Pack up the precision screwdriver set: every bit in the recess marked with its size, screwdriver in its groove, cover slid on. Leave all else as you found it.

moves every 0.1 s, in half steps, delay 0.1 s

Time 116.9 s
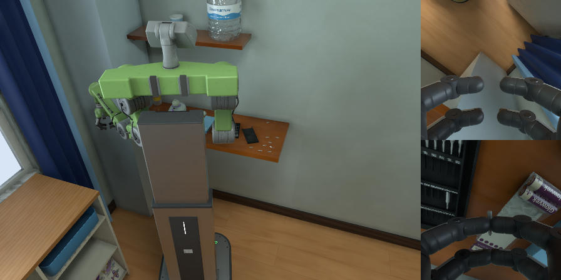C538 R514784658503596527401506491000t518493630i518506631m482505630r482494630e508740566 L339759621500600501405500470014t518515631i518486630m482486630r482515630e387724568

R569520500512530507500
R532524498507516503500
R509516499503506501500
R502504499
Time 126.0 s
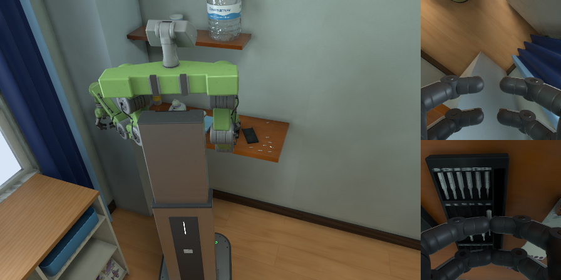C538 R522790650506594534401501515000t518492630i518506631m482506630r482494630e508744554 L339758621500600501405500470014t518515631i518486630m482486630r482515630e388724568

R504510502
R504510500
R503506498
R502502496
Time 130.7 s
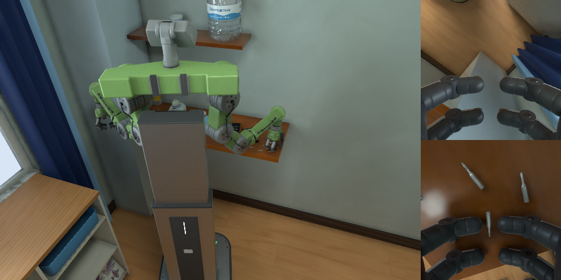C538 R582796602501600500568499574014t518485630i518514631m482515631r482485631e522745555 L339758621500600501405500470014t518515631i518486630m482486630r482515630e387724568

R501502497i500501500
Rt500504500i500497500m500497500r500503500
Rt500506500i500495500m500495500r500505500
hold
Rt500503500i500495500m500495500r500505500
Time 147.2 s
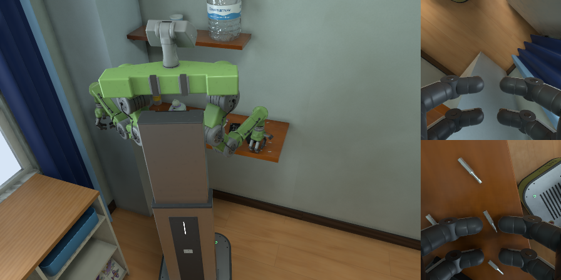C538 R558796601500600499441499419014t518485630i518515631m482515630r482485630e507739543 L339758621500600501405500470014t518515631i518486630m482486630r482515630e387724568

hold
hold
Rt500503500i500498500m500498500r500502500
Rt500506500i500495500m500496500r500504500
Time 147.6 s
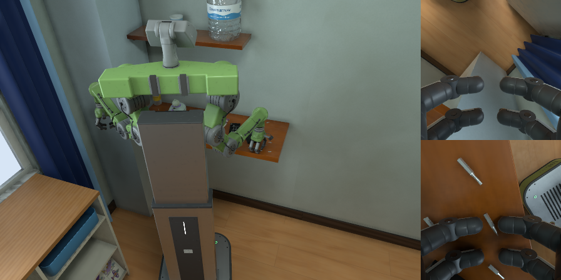C538 R558796601500600500441500419014t518485630i518515630m482515630r482485630e507739543 L339759621500600501405500470014t518515631i518486630m482486630r482515630e387724568

hold
Ri500495501m500496501r500504501
Rt500503501i500496501m500496501r500504501
Ri500495500m500496500r500504500
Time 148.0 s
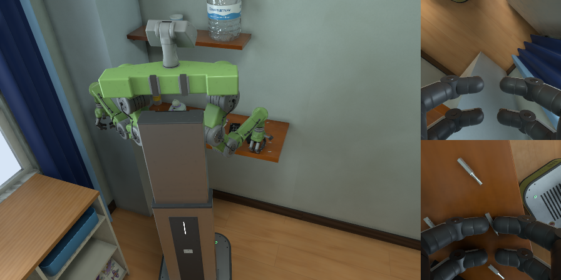C538 R558796601500600500441500419002t518491630i518509631m482511630r482489630e507739543 L339759621500600501405500470014t518515631i518486630m482486630r482515630e387724568

Rt500504500i500495500m500495500r500505500
Rt500499500i500499500m500499500r500501500
R501502497t500501498i500496497m500498498r500502498
Rt500502498i500495497m500496497r500504497
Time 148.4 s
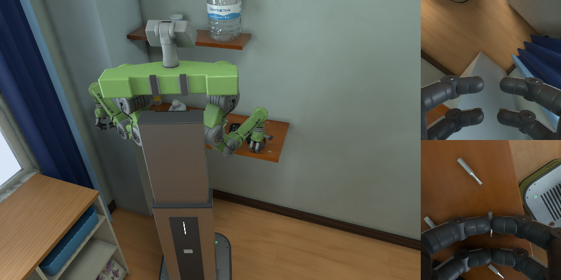C538 R557796601500600500441500419000t518493631i518507631m482507631r482493631e507739543 L339759621500600501405500470014t518515631i518486630m482486630r482515630e387724568

Rt500503498
Rt500504498i500494497m500495498r500505498
hold
Rt500505497i500493496m500494497r500506497
Ri500492495
R502498499
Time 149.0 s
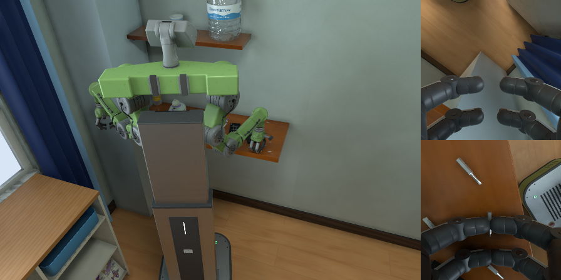C538 R557797601500600500441500419000t518493630i518507630m482506630r482494630e507739543 L339759621500600501405500470014t518515631i518486630m482486630r482515630e387724568

R504490502
R507476507503504501500
R512462518506514501500
R514454534507524500500
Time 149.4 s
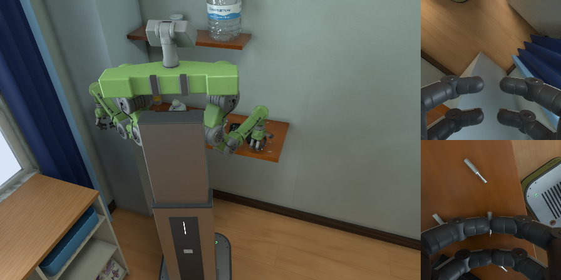C538 R558793602500600501439500421000t518493630i518507630m482506630r482494630e508739544 L339758621500600501405500470014t518515631i518486630m482486630r482515630e387724568

R502456547509528499500
R484466553509528499500
R471480554510528501500
R458492553511528502500
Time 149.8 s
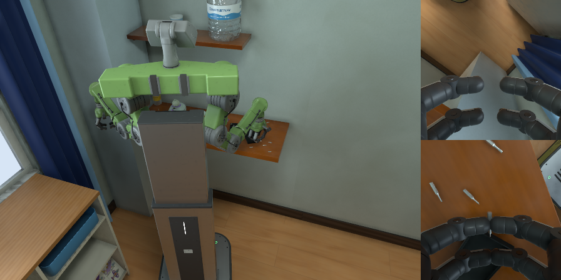C538 R557785613501600507424506435000t518493630i518507630m482506630r482494630e511738548 L339758621500600501405500470014t518515631i518486630m482486630r482515630e387724568

R452496550511528502500
R452498550511530502500
R457500559512530504500
R465500568512532504500
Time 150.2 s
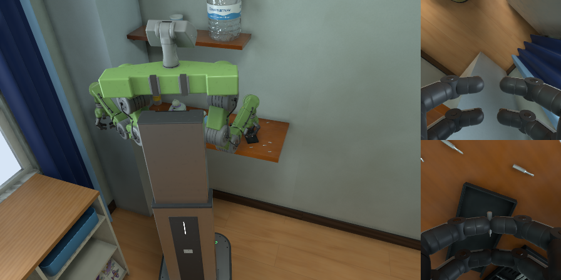C538 R547784626502599514411509455000t518493630i518507630m482506630r482494630e511740550 L339758621500600501405500470014t518515631i518486630m482486630r482515630e388724568

R467500578513534506500
R465500587514536507500
R460500593514540507500
R458500596517542508500
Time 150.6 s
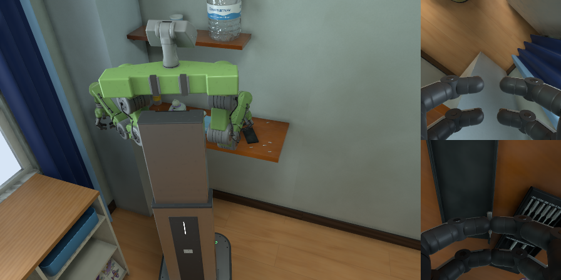C538 R539785644503597522402508481000t518493630i518507630m482506630r482494630e512742558 L339758621500600501405500470014t518515631i518486630m482486630r482515630e387724568

R458504596518542510500
R462510589516540511500
R475518557513528509500
R490522525508514505500
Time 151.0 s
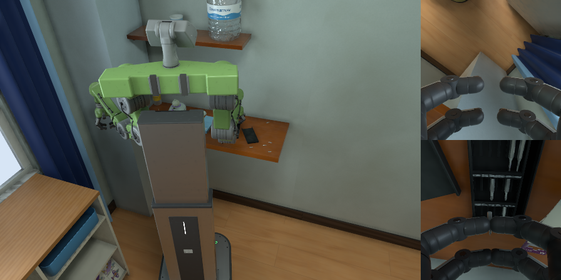C538 R530786665505595531401502512000t518493630i518507630m482506630r482494630e512742570 L339759621500600501405500470014t518515631i518486630m482486630r482515630e388724568

R499516506506506501500
hold
hold
hold
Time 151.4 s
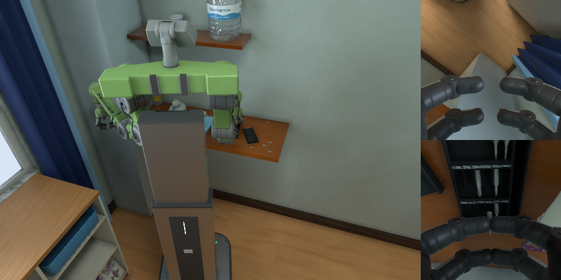C538 R529789667506594533401500516000t518493630i518507630m482506630r482494630e512743571 L339758621500600501405500470014t518515631i518486630m482486630r482515630e388724567

R502506499501498502500
R502512499
R503512498
R502506496
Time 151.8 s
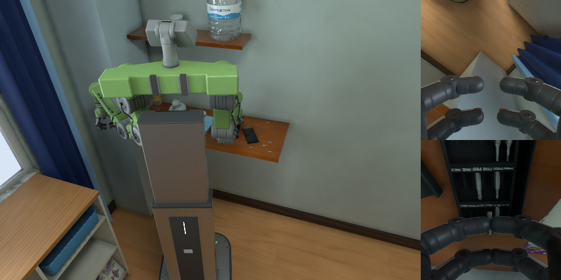C538 R529791667505594534401499515000t518493630i518507630m482506630r482494630e512743571 L339759621500600501405500470014t518515631i518486630m482486630r482515630e388724568

hold
R500500493t500504498i500494497m500495497r500505497
Rt500501499i500498499m500498499r500502499
Rt500499500i500501500m500501500r500499500
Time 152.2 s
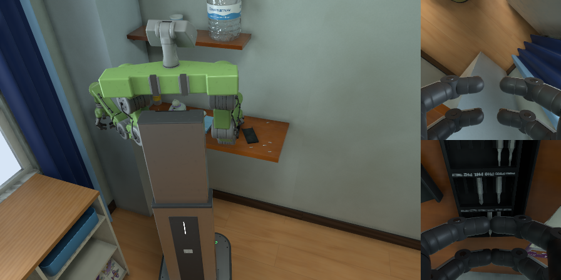C538 R529792666505594534401499515000t518493630i518507630m482506630r482494630e512744570 L339758621500600501405500470014t518515631i518486630m482486630r482515630e388724568

R500498500t500498500
Rt500498500i500502500m500502500r500498500
Rt500497500i500504500m500504500r500496500
Ri500504500
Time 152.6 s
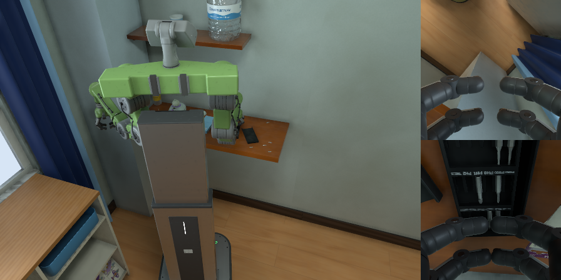C538 R529792666505594534401499515002t518491630i518508630m482508630r482492630e512744570 L339759621500600501405500470014t518515631i518486630m482486630r482515630e388724568

Rt500498500
Rm500502500
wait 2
R505478492498492497500t500497500i500503500m500503500r500497500
R512460478496478493500r500496500
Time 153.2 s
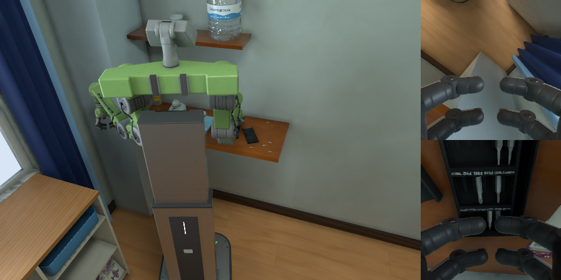C538 R529792666505594534401499515007t518488630i518512630m482512630r482489630e512744570 L339758621500600501405500470014t518515631i518486630m482486630r482515630e388724568

R530464443490458488500i500503500
R547478408484438482500
R557490392484430482500
R558498394482428483500
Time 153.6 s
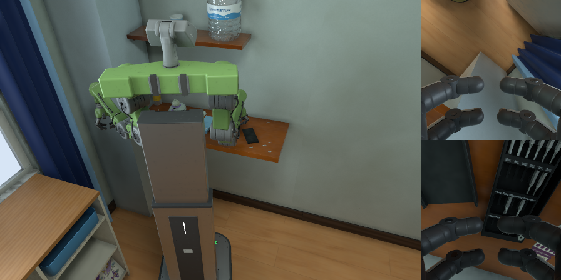C538 R535785655504596529402509485013t518485630i518515630m482514630r482485630e513743564 L339759621500600501405500470014t518515631i518486630m482486630r482515630e388724568

R554500399483432485500
R551500405485436488500
R546502413485440491500
R543502420485444491500
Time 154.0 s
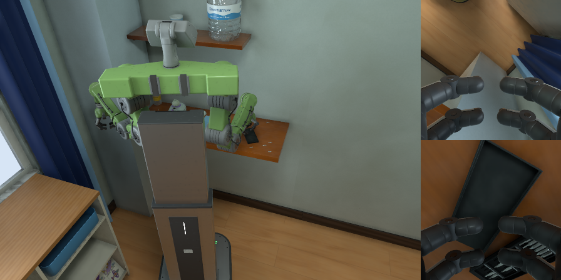C538 R547784632502598520424514437014t518485630i518515630m482514630r482485630e512742553 L339758621500600501405500470014t518515631i518486630m482486630r482515630e387724568

R546502427487450491500
R550500434488452493500
R551500436488452496500
R550502437489452498500
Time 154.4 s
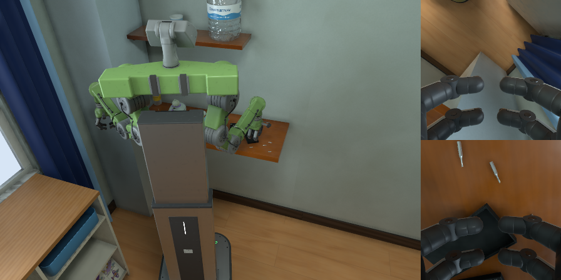C538 R557784616501599512455511411014t518485630i518515630m482514630r482485630e511739549 L339759621500600501405500470014t518515631i518486630m482486630r482515630e387724568

R543502437489454498500
R537504436489454498500
R524510437490456499500
R511516443493462500500
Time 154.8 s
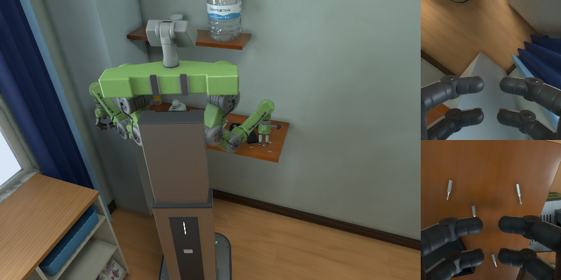C538 R567785602500600504490504401014t518485630i518515630m482514630r482485630e512736547 L339758621500600501405500470014t518515631i518486630m482486630r482515630e387724568

R499516462494476499500
R494512480496490498500
R495508492
R499502498500500500500
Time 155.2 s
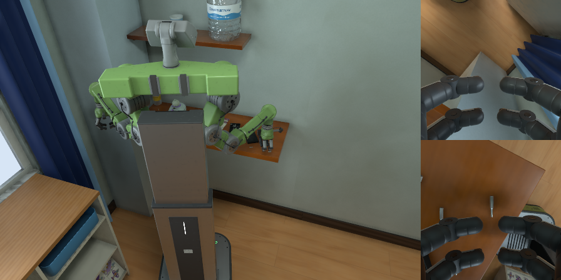C538 R567788594500600500509500400014t518485630i518515630m482514630r482485630e509735544 L339758621500600501405500470014t518515631i518486630m482486630r482515630e387724568

hold
hold
R503506498
R508516497e504492502 Le500502500
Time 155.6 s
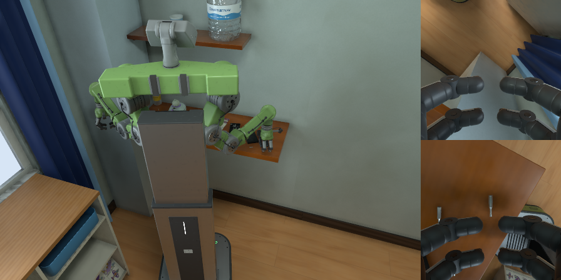C538 R567789594500600500509500400014t518485630i518515630m482514630r482485630e509736544 L339758621500600501405500470014t518515631i518486630m482486630r482515630e387724568

R511528498500502500500
R511534498
R506530498
R504516500502502499500
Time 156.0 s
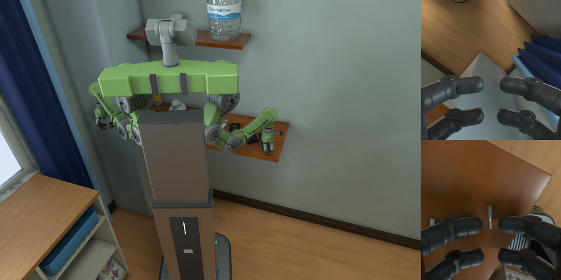C538 R569794594499600500508500400014t518485630i518515630m482514630r482485630e510736545 L339759621500600501405500470014t518515631i518486630m482486630r482515630e387724568

R501508497
Rm500501501r500500501
hold
Rt500503501i500498501m500498501r500502501
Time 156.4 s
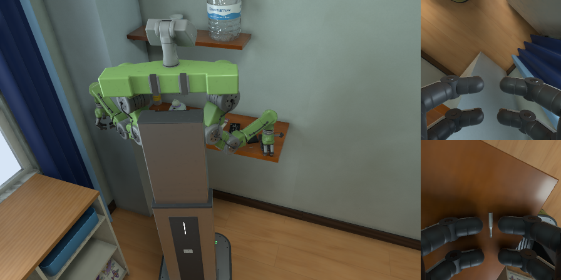C538 R569797594500600500508500400013t518485630i518515630m482514630r482485630e510737545 L339758621500600501405500470014t518515631i518486630m482486630r482515630e387724568

Rt500505501i500496501m500496501r500505501
Ri500495500m500495500r500505500
Rt500504500i500495500m500495500r500505500
Rt500504500i500495500m500495500r500505500
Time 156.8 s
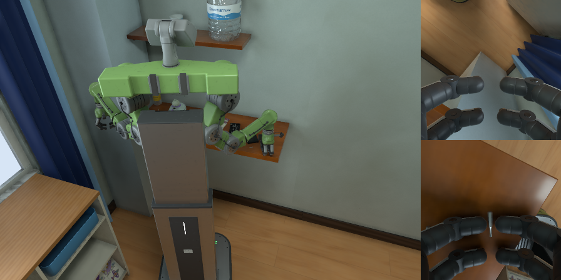C538 R569796594500600501508501400006t518490631i518511631m482511631r482489631e510737545 L339759621500600501405500470014t518515631i518486630m482486630r482515630e387724568

Ri500495500m500495500r500505500
Rt500504500i500495500m500496500r500505500
Rt500500499i500499499m500499499r500501499
Rt500501498i500496497m500496497r500504497
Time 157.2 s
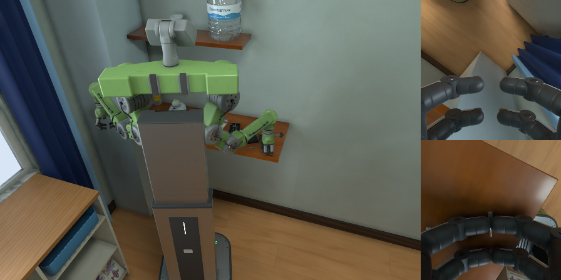C538 R569796594500600501508501400000t518493631i518507631m482507631r482493631e510737545 L339759621500600501405500470014t518515631i518486630m482486630r482515630e387724568

Rt500502498
Rt500503498i500494497m500495497r500505497
Rt500504498m500494497r500506497
Ri500493497m500493497r500507497
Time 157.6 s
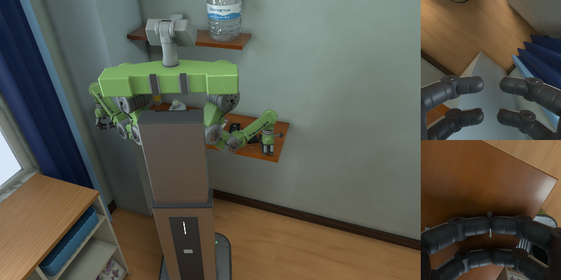C538 R569797594500600500508500400000t518493630i518507630m482506630r482494630e510737545 L339758621500600501405500470014t518515631i518486630m482486630r482515630e387724568

Rt500505497i500492496m500493496r500507496
hold
R499500498
R499486498500504500500
R501470502503512501500
R504454517506530501500
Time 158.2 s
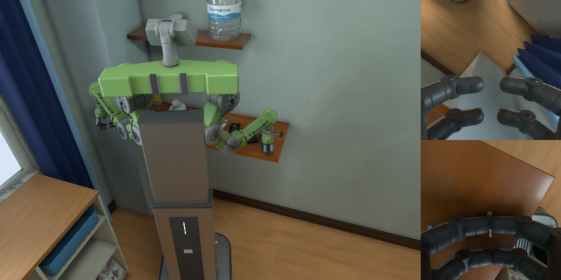C538 R569795594500600501505501400000t518493630i518507630m482506630r482494630e510736545 L339758621500600501405500470014t518515631i518486630m482486630r482515630e387724568

R501448535508546502500
R489458550510552501500
R476474558510554501500
R465490561512554504500
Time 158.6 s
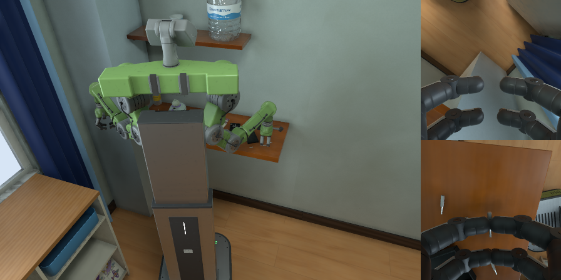C538 R568785603501600507471507405000t518493630i518507630m482506630r482494630e512735547 L339758621500600501405500470014t518515631i518486630m482486630r482515630e387724568

R460498559512552504500
R453498556512552507500
R452498555512552507500
R451500553514552507500
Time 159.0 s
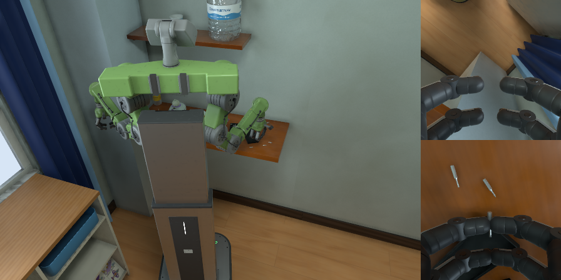C538 R558784617502599514435512425000t518493630i518507630m482506630r482494630e511738548 L339758621500600501405500470014t518515631i518486630m482486630r482515630e387724568

R448498552514552507500
R446498549514552510500
R444500550513552513500
R449500554513554513500
